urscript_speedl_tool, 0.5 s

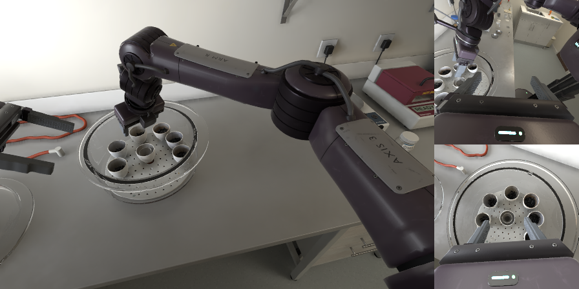R -220 428 489, -32 87 37, 75 0 66, 76. L -289 297 284, 86 50 12, 21 -13 -97, 110. Camera 657, 0 72 69, 100 0 0

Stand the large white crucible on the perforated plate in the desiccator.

halt
